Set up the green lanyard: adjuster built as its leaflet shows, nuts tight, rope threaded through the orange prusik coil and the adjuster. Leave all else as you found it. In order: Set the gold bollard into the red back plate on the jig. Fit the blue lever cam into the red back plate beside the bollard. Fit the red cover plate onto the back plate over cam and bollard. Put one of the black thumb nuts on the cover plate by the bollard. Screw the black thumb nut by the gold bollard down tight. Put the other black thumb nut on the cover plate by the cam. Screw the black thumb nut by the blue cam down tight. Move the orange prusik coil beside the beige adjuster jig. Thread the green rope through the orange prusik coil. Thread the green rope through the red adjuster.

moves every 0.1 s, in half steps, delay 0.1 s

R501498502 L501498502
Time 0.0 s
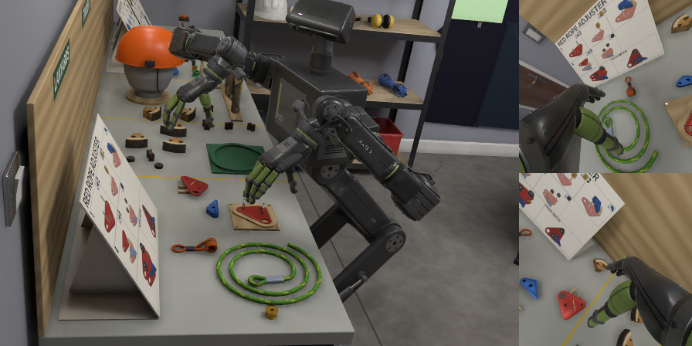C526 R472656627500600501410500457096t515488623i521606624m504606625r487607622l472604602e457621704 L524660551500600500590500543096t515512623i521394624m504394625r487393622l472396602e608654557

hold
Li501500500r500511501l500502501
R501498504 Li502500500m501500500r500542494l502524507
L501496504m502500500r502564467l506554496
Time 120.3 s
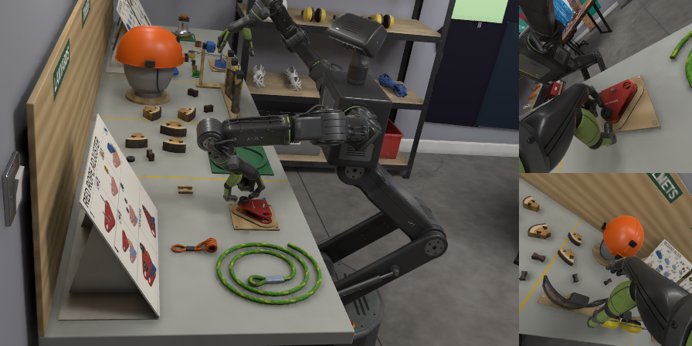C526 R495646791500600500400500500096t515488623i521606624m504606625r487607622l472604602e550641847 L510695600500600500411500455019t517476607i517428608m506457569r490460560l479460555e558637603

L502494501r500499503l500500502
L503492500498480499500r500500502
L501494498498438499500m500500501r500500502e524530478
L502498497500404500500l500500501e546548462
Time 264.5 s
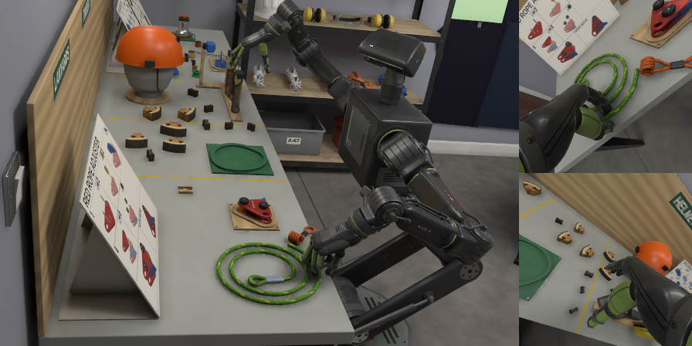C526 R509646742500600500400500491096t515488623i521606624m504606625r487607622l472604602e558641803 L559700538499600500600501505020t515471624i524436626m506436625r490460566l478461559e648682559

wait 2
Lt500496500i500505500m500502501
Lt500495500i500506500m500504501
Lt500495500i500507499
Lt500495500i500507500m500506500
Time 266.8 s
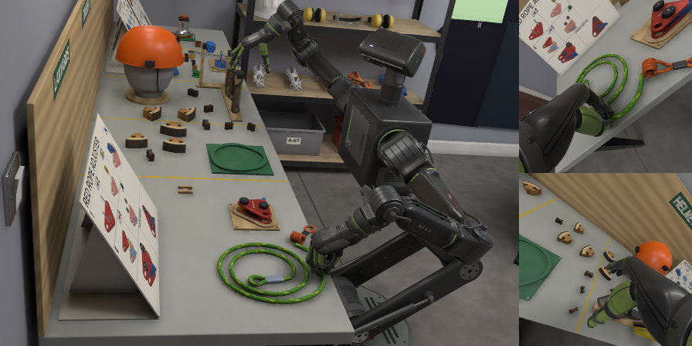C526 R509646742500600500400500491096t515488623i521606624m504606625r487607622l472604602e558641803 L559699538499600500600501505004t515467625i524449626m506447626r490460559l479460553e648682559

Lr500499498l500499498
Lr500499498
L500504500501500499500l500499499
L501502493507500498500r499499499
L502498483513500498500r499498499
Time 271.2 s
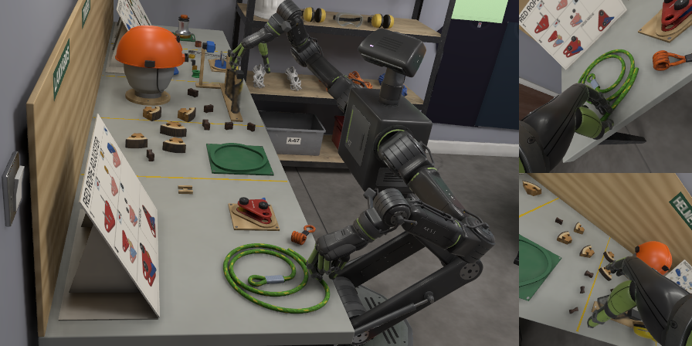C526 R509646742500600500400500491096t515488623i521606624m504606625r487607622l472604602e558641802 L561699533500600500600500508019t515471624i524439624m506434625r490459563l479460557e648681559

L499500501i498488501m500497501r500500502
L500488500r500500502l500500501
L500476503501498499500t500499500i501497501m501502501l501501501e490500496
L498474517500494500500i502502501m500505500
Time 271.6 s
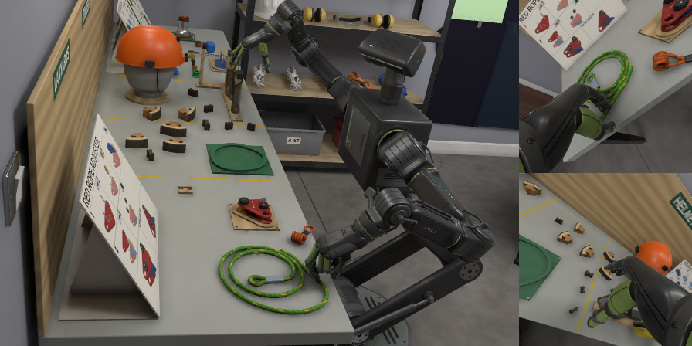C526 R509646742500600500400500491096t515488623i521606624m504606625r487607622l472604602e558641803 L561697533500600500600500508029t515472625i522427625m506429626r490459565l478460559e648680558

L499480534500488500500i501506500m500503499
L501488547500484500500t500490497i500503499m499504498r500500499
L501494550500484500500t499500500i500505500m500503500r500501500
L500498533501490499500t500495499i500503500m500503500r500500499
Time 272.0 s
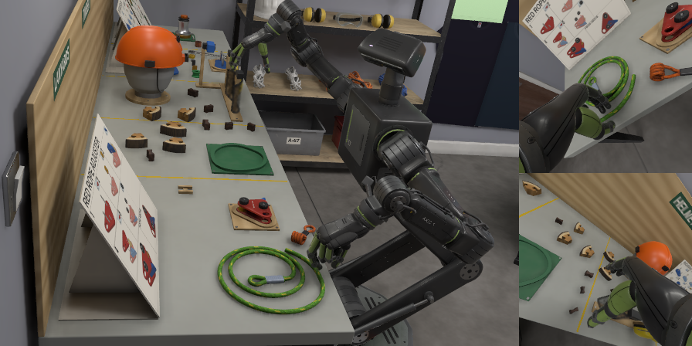C526 R509646742500600500400500491096t515488623i521606624m504606625r487607622l472604602e558641803 L561694540499600500598501517019t515467624i523432625m506434624r490460566l479461559e649682559

L499498513501496499500t501490497i500507499m500505499r500500497l500500498
L499498501t500503500i500502500m500500501r500500501l500499500
Lm500499501r500500501l500500501
Lr500500502
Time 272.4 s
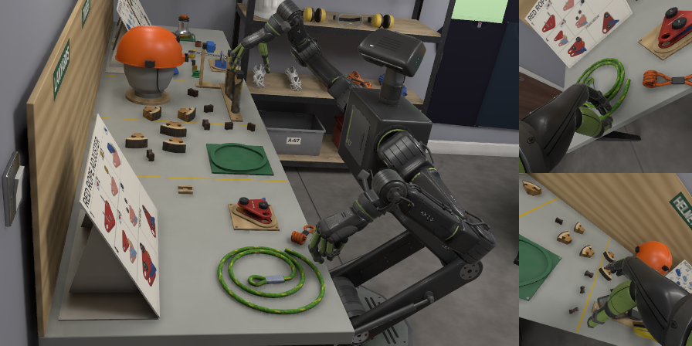C526 R509646742500600500400500491096t515488623i521606624m504606625r487607622l472604602e558641803 L561694543500600500598500521012t515464623i523437625m506437625r490460565l479461559e650682559

Lt500504501m500499500
L494500500500494500500
L486504501500484500500
L479506503500476500500
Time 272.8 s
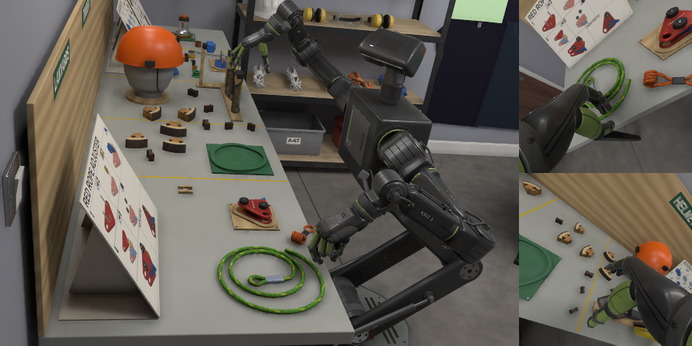C526 R509646742500600500400500491096t515488623i521606624m504606625r487607622l472604602e558641803 L561694543500600500597500524020t515471624i524436625m506436625r490460566l479461560e649681559

L476506503499474499500e488490492
L480508501499478499500e487494494
L487516502500486500500
L495518503500492500500
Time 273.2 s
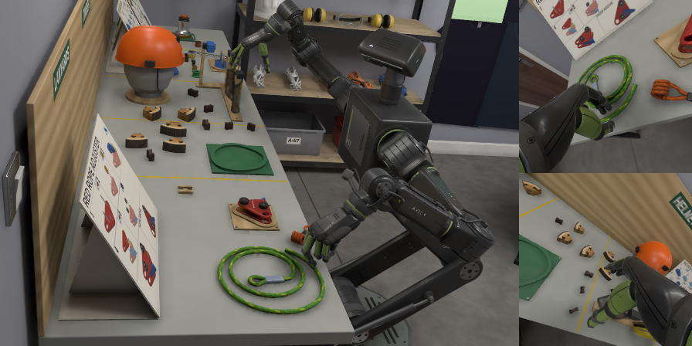C526 R509646742500600500400500491096t515488623i521606624m504606625r487607622l472604602e558641803 L557695543500600500592500538020t515471624i524436625m506436625r490460566l479461560e648679558

L499510501
hold
hold
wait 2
L500502500
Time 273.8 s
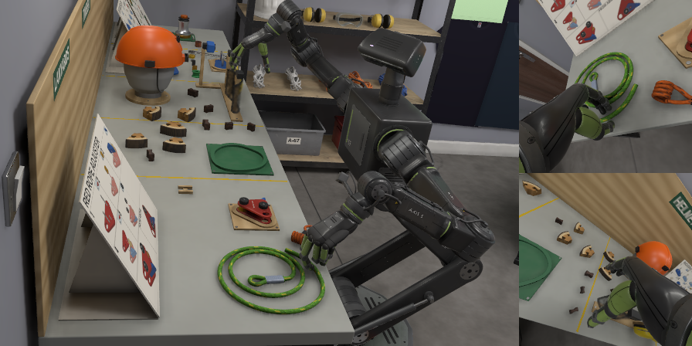C526 R509646742500600500400500491096t515488623i521606624m504606625r487607622l472604602e558641803 L556698543500600500591500542020t515471624i524436625m506436625r490460566l479461560e648680558

L500506500
L500510500
L499510501
L497510500
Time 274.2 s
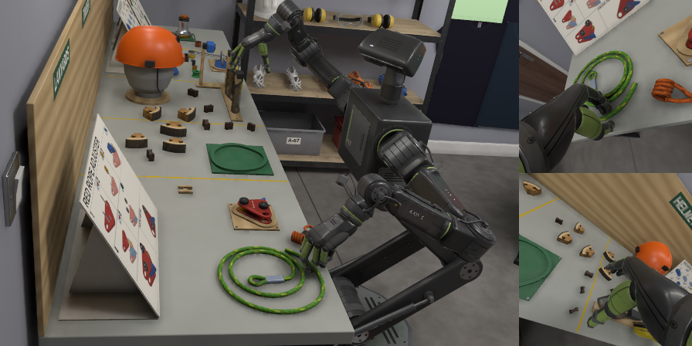C526 R509646742500600500400500491096t515488623i521606624m504606625r487607622l472604602e558641803 L556700543500600500591500542020t515471624i524436625m506436625r490460566l479461560e648680558

L497508500
L500498500
hold
hold
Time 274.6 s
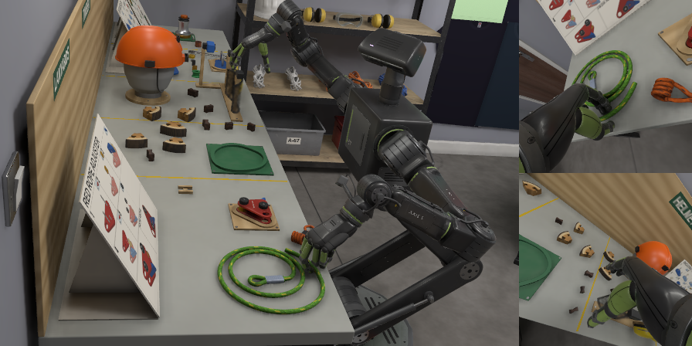C526 R509646742500600500400500491096t515488623i521606624m504606625r487607622l472604602e558641803 L556700543500600500591500541020t515471624i524436625m506436625r490460566l479461560e649680558

L499500501
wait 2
Lt500495500i500505500m500505500
hold
Lt500495500i500505500m500505500
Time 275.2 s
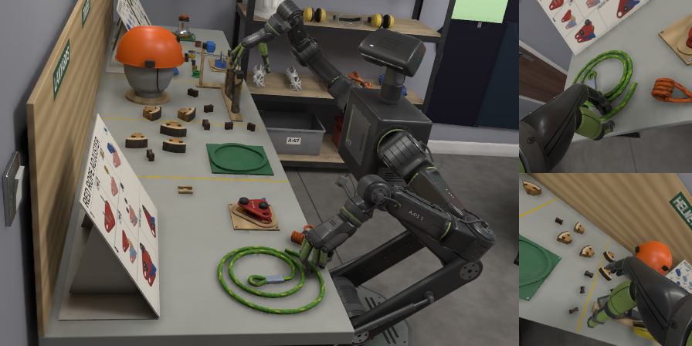C526 R509646742500600500400500491096t515488623i521606624m504606625r487607622l472604602e558641803 L556700543500600500591500541016t515469624i524438626m506438625r490460566l479461560e649680558

Lt500496500i500506500m500505500
Lt500496500i500505500m500505500
Lt500495500i500506500m500505500
Lt500494499i500507499m500506499
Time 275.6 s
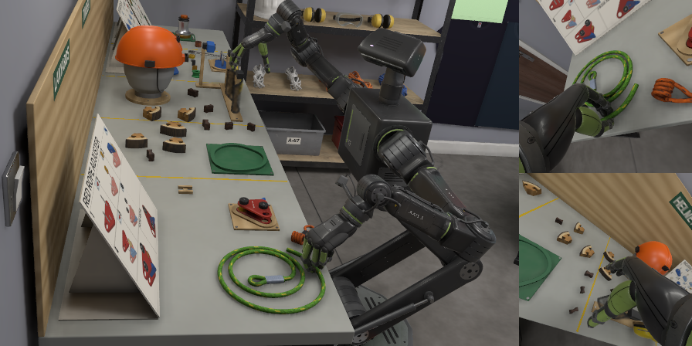C526 R509646742500600500400500491096t515488623i521606624m504606625r487607622l472604602e558641803 L556700543500600500591500541008t515466625i524443626m506443626r490460566l479461560e649680558

Lt500498499i500508499m500507499
Li499503499m500508499
Lm500508499
Lt500494499i499502499m500504498
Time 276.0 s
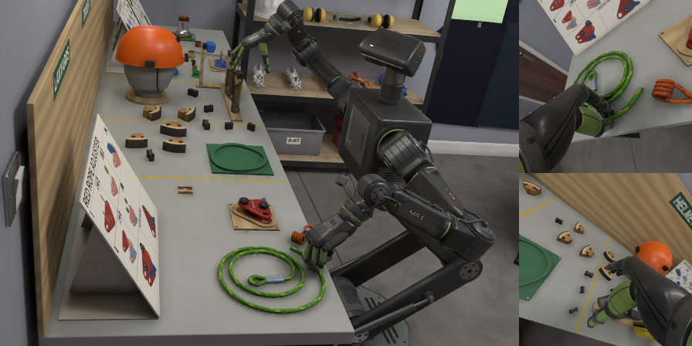C526 R509646742500600500400500491096t515488623i521606624m504606625r487607622l472604602e558641803 L556699543500600500591501541006t515469625i524449626m507447627r490460566l479461560e648680558

Lt500488497i500505498m499505497r500500499l500500499
Lt501482496i499507498m499506496r500500497l500500497
Lt501480494i498507497m499508495l501500497
Lt501480494r500500497
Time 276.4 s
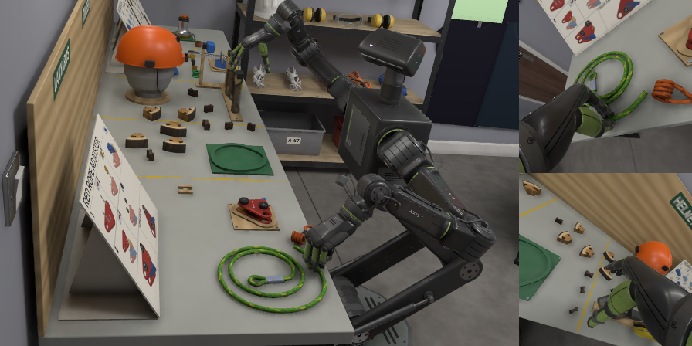C526 R509646742500600500400500491096t515488623i521606624m504606625r487607622l472604602e558641803 L556699543500600500591500541005t515469626i524451625m507448627r490460564l479461558e648680558

Lm499508496r500500497l501499497
hold
Lr500500497
Lr500500497l500500498
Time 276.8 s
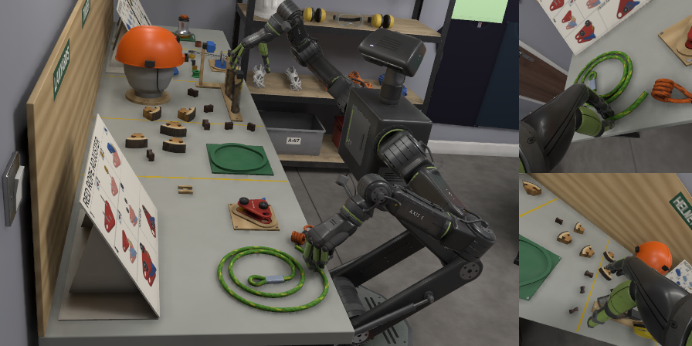C526 R509646742500600500400500491096t515488623i521606624m504606625r487607622l472604602e558641803 L556699543500600500591500541004t515468625i524450626m507448626r490460561l479460555e649680558

Ll500500498
Lr500499497l500500498
Ll500499498
hold
Lr499499499l500499499
Ll500499499
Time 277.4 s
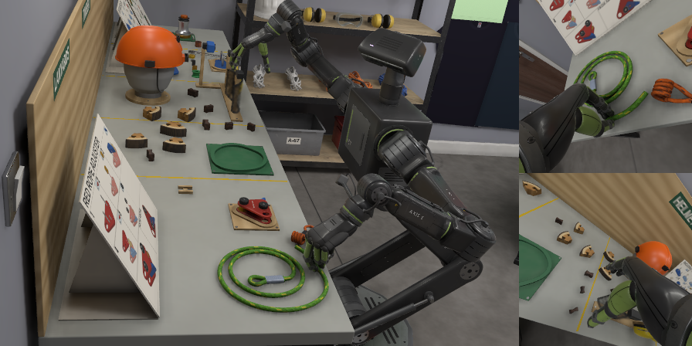C526 R509646742500600500400500491096t515488623i521606624m504606625r487607622l472604602e558641803 L556699543500600500591500541004t515468625i524450626m507448626r490459557l478459551e649680558

L501502499503502500500r500498499
L508498491510506504500
L516496488517508508500i498509497
L522492493516510509500
L521492503513508506500
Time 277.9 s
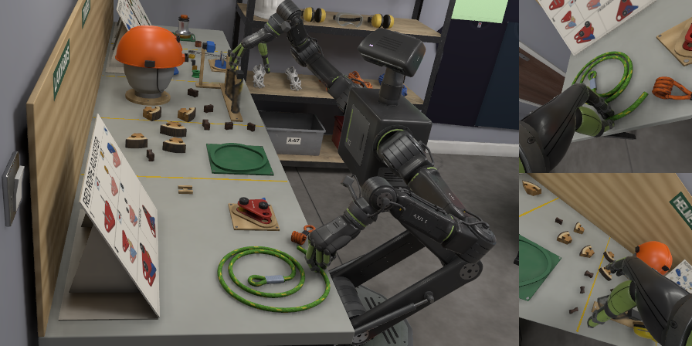C526 R509646742500600500400500491096t515488623i521606624m504606625r487607622l472604602e558641803 L558699542497600508593500537004t515468625i524450626m507448626r490457556l478459551e651683560

L518492510510506504500t501481494
L513494512506506503500m498509496
L507496507
hold
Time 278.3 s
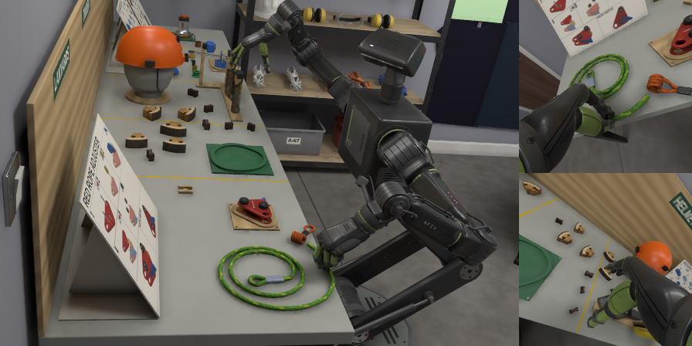C526 R509646742500600500400500491096t515488623i521606624m504606625r487607622l472604602e558641803 L562698544495599515594500533003t515468626i524451625m506448626r490457556l478459551e653685562

Lt502480494
hold
L500498503501496499500
L505498507503488500500
L509496514503480500500e506514508
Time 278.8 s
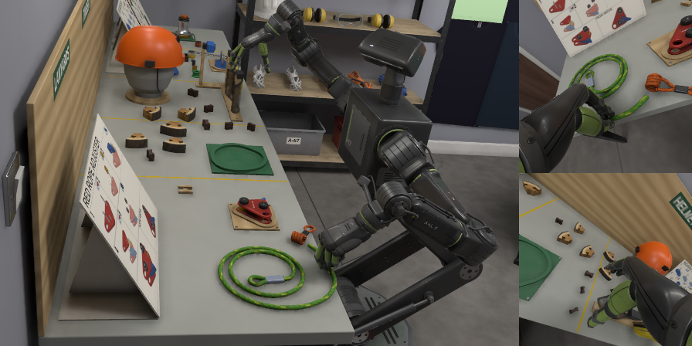C526 R509646742500600500400500491096t515488623i521606624m504606625r487607622l472604602e558641803 L562698544495599515594500535003t514468626i524452625m506449626r490457556l478459551e653685562

L511494515503476500500
L509494514501480501500
L506498508501488501500
hold
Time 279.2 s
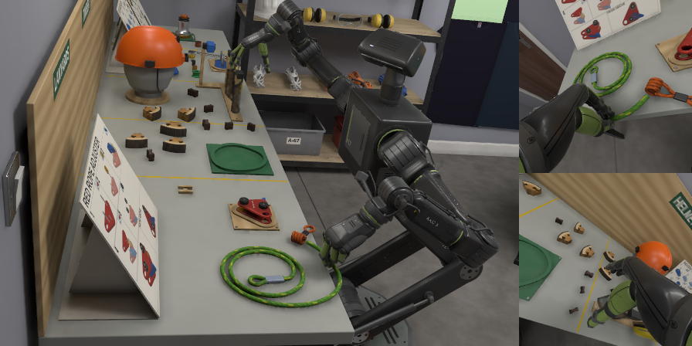C526 R509646742500600500400500491096t515488623i521606624m504606625r487607622l472604602e558641803 L565697547491598516588500548003t514468626i524452625m506449626r490457556l478459551e655687564

hold
L496498504500498500500
L492498509500494500500
L491498513500492500500
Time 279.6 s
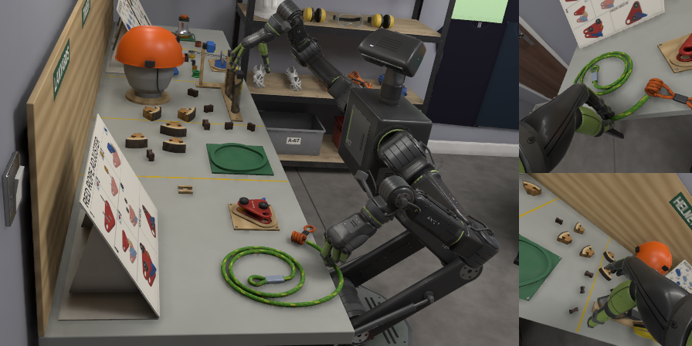C526 R509646742500600500400500491096t515488623i521606624m504606625r487607622l472604602e558641803 L564697547491598516586500550003t514468626i524452625m506449626r490457556l478459551e655687564

L491498513500492500500
L491500513500492500500
L491500513501490499500
L491498516500490497500
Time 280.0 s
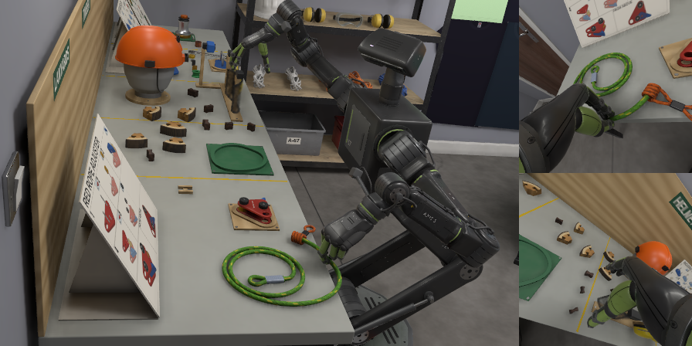C526 R509646742500600500400500491096t515488623i521606624m504606625r487607622l472604602e558641803 L562697550489598515583500556003t514468626i524452625m506449626r490457556l478459551e655686563

L492498515499490499500
L495500509
hold
hold
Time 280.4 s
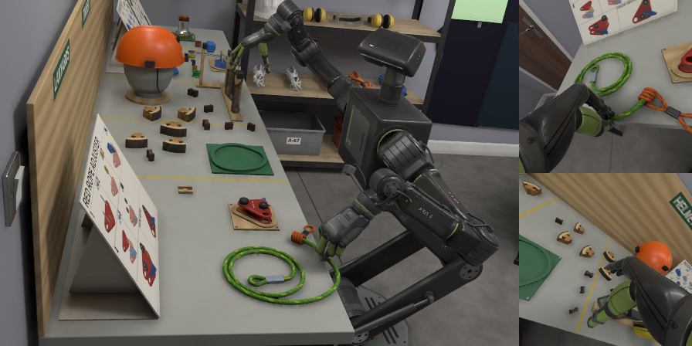C526 R509646742500600500400500491096t515488623i521606624m504606625r487607622l472604602e558641803 L561697552489598514580500560003t514468626i524452625m506449626r490457556l478459551e654685563

hold
hold
L493498507500494500500
L488498513500490500500
L485498516499488499500e487494491
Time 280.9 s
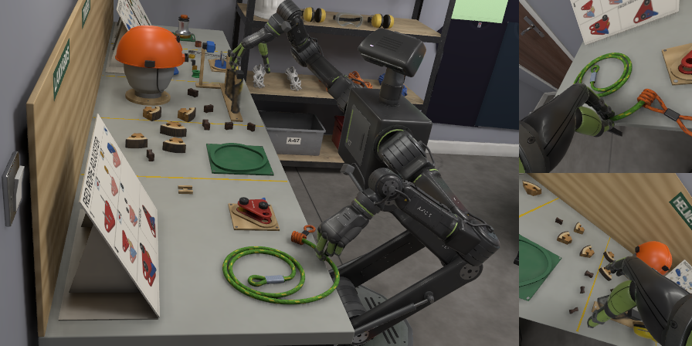C526 R509646742500600500400500491096t515488623i521606624m504606625r487607622l472604602e558641803 L560697553488598514578500563003t514468626i524452625m506449626r490457556l478459551e654684562

L487500518497488497500
L487500518497488495500
L485500516495486493500
L485500516495486493500
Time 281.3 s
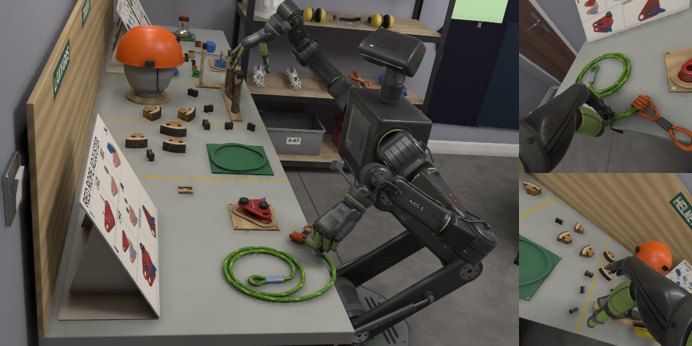C526 R509646742500600500400500491096t515488623i521606624m504606625r487607622l472604602e558641803 L558697556490599511573500569003t514468626i524452625m506449626r490457556l478459551e651682560

L484500518494486495500
L484500518493486493500i497507497
L484500518492486491500
L485500516494486492500
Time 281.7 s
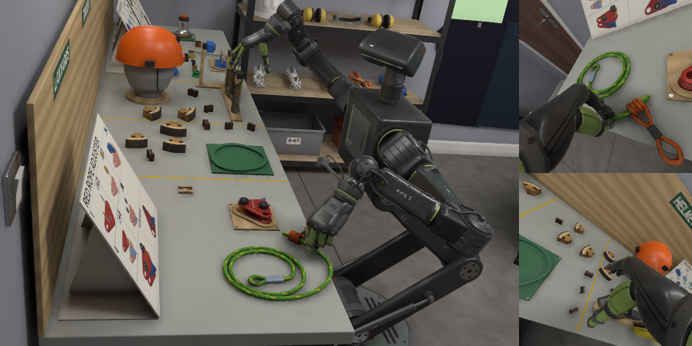C526 R509646742500600500400500491096t515488623i521606624m504606625r487607622l472604602e558641803 L554698560494600505564500577003t514468626i524451625m506448627r490457556l478459551e643673555

L485498516494488492500
L485500516494490492500
L485500514495492493500
L489500509498494496500
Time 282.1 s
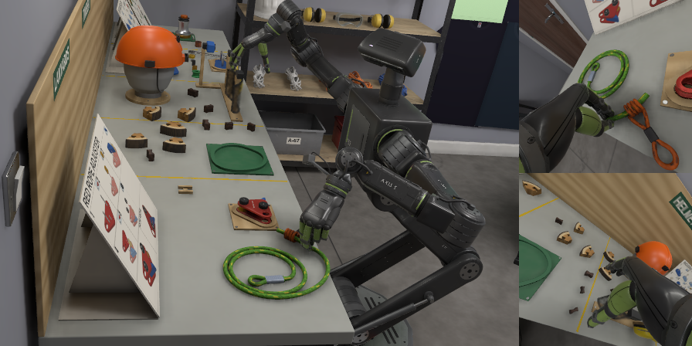C526 R509646742500600500400500491096t515488623i521606624m504606625r487607622l472604602e558641803 L551698563499600501558500582003t514468626i524451625m506448627r490457556l478459551e635666552

hold
hold
hold
hold
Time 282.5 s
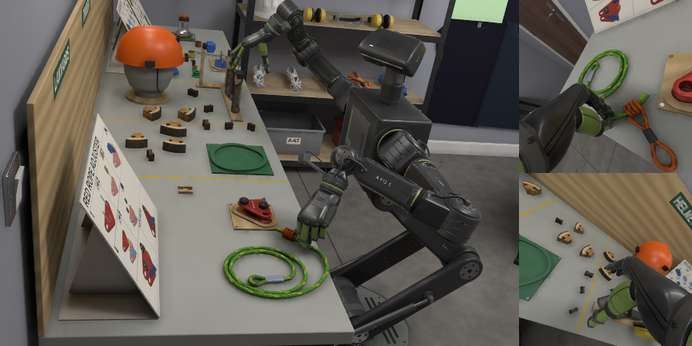C526 R509646742500600500400500491096t515488623i521606624m504606625r487607622l472604602e558641803 L551698564500600501557500582003t514468626i524451625m506448627r490457556l478459551e634665552

hold
L501498499
hold
hold
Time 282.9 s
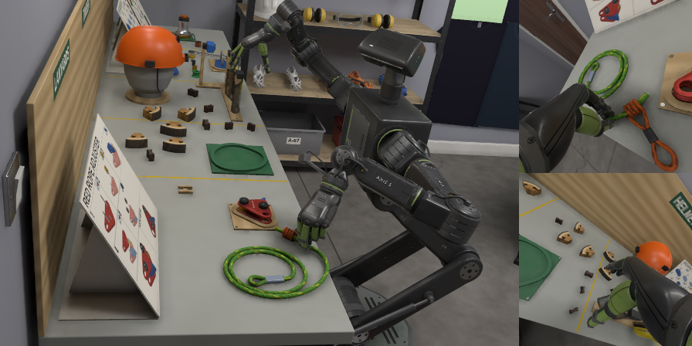C526 R508646742500600500400500491096t515488623i521606624m504606625r487607622l472604602e558641803 L551698563500600501557499582003t514468626i524451625m506448627r490457556l478459551e634665552

hold
L501500501503494505500
L500500503506490511500
L499498504505490512500
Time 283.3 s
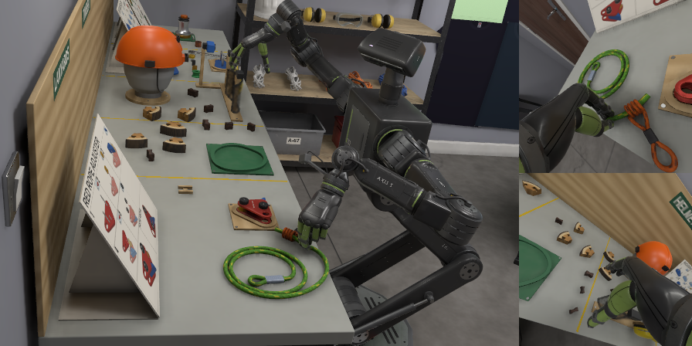C526 R508646742500600500400500491096t515488623i521606624m504606625r487607622l472604602e558641803 L551698564496600503554500584003t514468626i524451625m506448627r490457556l478459551e635666552

L497498506505488510500
L493498507505488507500
L491498508502490504500
L489500509500492503500
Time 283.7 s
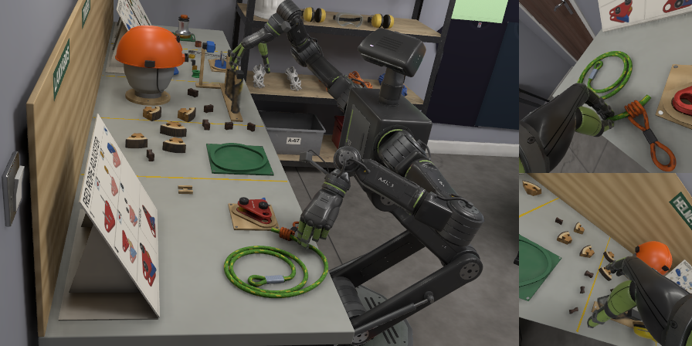C526 R509646742500600500400500491096t515488623i521606624m504606625r487607622l472604602e558641803 L549698565490599505547500588003t514468626i524451625m506448627r490457556l478459551e635665552

L491500510501490501500
L491500510501490501500
L492498509501490501500
L495498506
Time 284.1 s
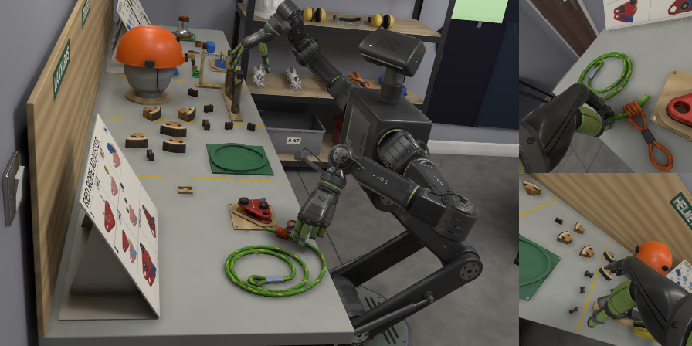C526 R509646742500600500400500491096t515488623i521606624m504606625r487607622l472604602e558641803 L548698567488599505541500591003t514468626i524451625m506448627r490457556l478459551e632663551

hold
hold
hold
L499496501497500497500
L499492504497500495500
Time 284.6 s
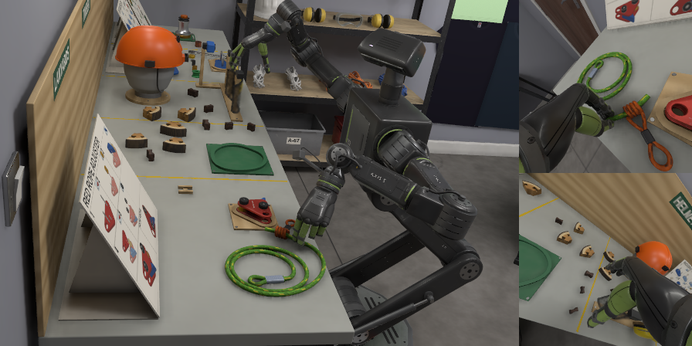C526 R509646742500600500400500491096t515488623i521606624m504606625r487607622l472604602e558641803 L547698567488599505540500592003t514468626i524451625m506448627r490457556l478459551e630661551

L497492506497500495500
L497492506497498495500
L493494507498494496500
L491496508500492497500
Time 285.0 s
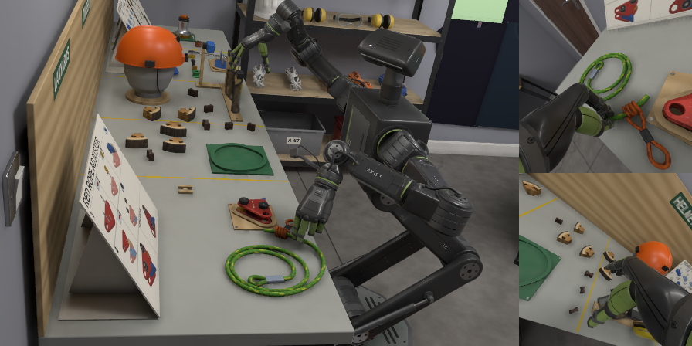C526 R508646742500600500400500491096t515488623i521606624m504606625r487607622l472604602e558641803 L547697568492600503539501592003t514468626i524451625m506448627r490457556l478459551e625658551

L491498508500492500500
L491498508500492500500
L491498508500492500500
L491498508500494500500
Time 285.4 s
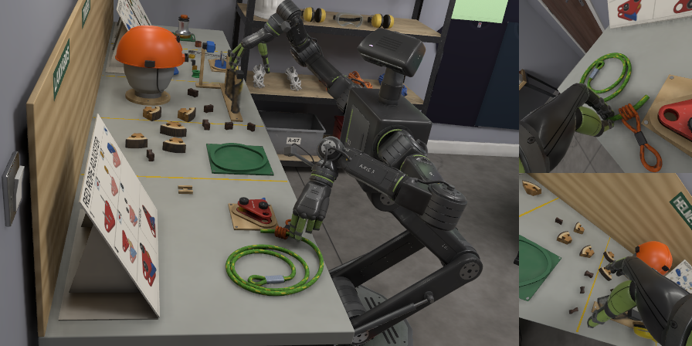C526 R508646742500600500400500491096t515488623i521606624m504606625r487607622l472604602e558641803 L544696570492600502533500594003t514468625i524451625m506448627r490457556l478459551e621655551

L493500505500496500500
hold
hold
hold
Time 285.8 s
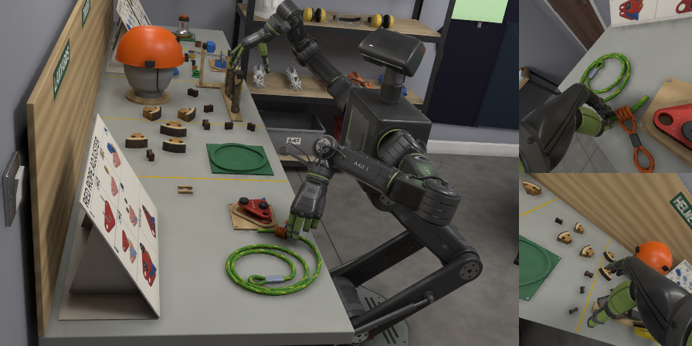C526 R508646742500600500400500491096t515488623i521606624m504606625r487607622l472604602e558641803 L543697571492600502531500595003t514468625i524451625m506448627r490457556l478459551e619654551

L501498496500496500500t504470488i496513494m499514492r499500501l500500501
L498498490500494500500t506457478i493520490m498520487
L495498490500494500500t507451472i492522488m497523484
L495500490500494500500t506452473i492519490m495522485
Lt504467483i497506496m497515489r500501502l501500501
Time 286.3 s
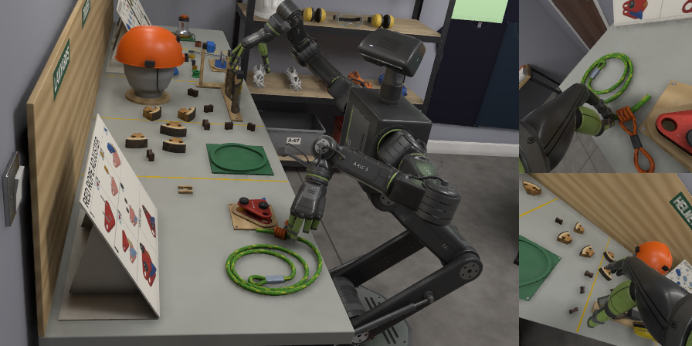C526 R508646742500600500400500491096t515488623i521606624m504606625r487607622l472604602e558641803 L543697569492600502527500596000t515461624i522459622m507447627r490457557l478458552e618654551

Lt502493496i503488503m499500495r500501504l501502503
L500498500t502516502i503479503m500485499r500502508l500501505
Lt501519503i500478502m500485500l500501503
Ll500500502
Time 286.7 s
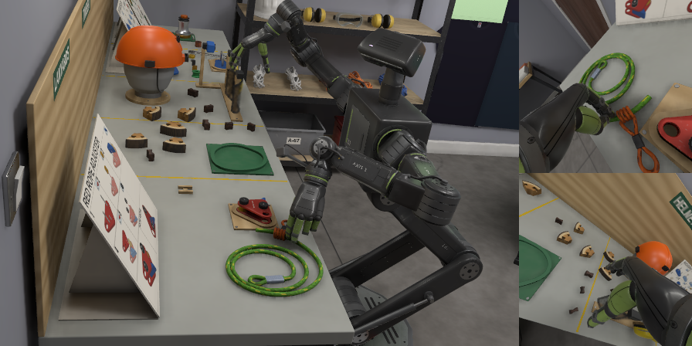C526 R508646742500600500400500491096t515488623i521606624m504606625r487607622l472604602e558641803 L543697568492600502526500596002t515460622i525445625m506441624r490459563l478460555e618654551

Li499492500r500500502l500500502
hold
L500496500
L500484500l501500501
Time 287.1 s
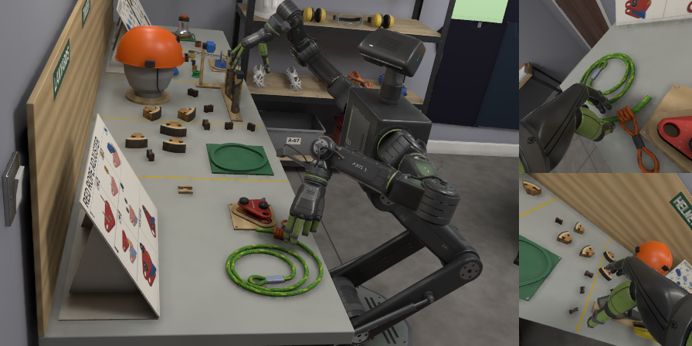C526 R508646742500600500400500491096t515488623i521606624m504606625r487607622l472604602e558641803 L543697568492600502526500596024t515473624i524434625m506434625r490460566l478460558e618654551

L499472501500498500500t500499500l501501502e496484502
L488470505500494497500t501493499i499502500m500502500l501501501
L475476507498488496500t500498500i500502500l500501501
L459488509498482493500t501492498i499504499m500504499r500500499l500500499
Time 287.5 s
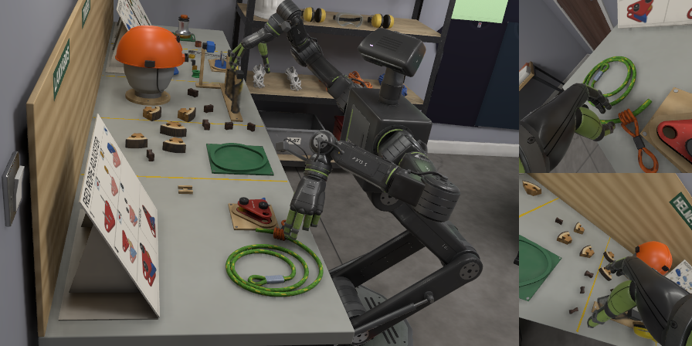C526 R509646742500600500400500491096t515488623i521606624m504606625r487607622l472604602e558641803 L541692569493600502523500597020t515470624i523434625m506434625r490460566l479461559e613648552

L450498511500478492500t500502500i501500500m500499500r501500500l500500501
L444502514500478492500t500494498i500503499m500502499r500500499l501500499
L447500514500478492500t501490498i499505499m500505499r500500497l501500497
L468498509500486494500t501487496i499506498m500506498l501500497
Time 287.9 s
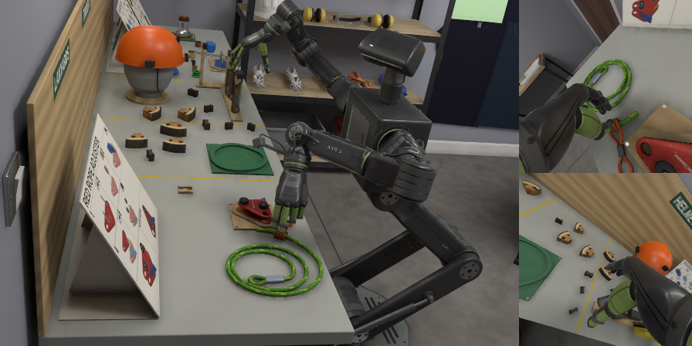C526 R508646742500600500400500491096t515488623i521606624m504606625r487607622l472604602e558641803 L530692571499600500508500600014t515466623i524437625m506436624r490460565l479461559e596640557

Lt501492498i499504499r500500497l501500497
L503498500t499512503i501495502m500496502r500500502l500500502
Lr500500502
Lm500495502
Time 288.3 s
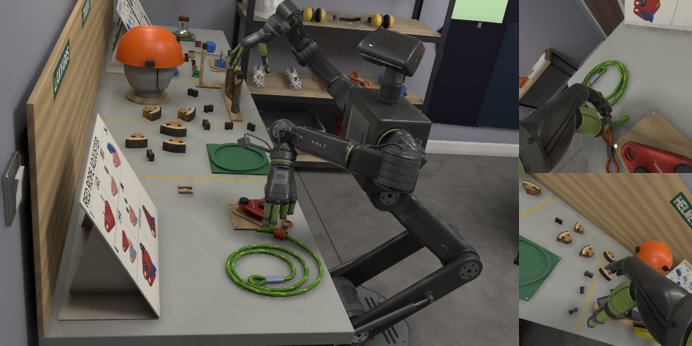C526 R508646742500600500400500491096t515488623i521606624m504606625r487607622l472604602e558641803 L528692572500600500503500600009t516462622i523439625m506439624r490460564l479461557e594640558

Lr500500502l500500502
L499502504t500503500i500498500m500497500
L495504514e489492506
L493508520e484490509
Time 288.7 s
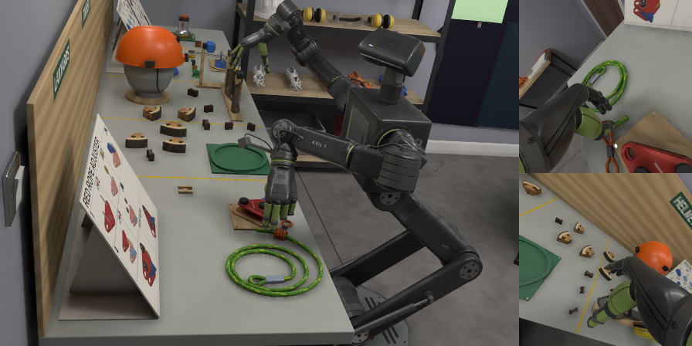C526 R508646742500600500400500491096t515488623i521606624m504606625r487607622l472604602e558641803 L527692572500600500504500600021t515471624i524435626m506435625r490460566l479461560e593639558

L494512516
L496516510
L499516504
L501516501
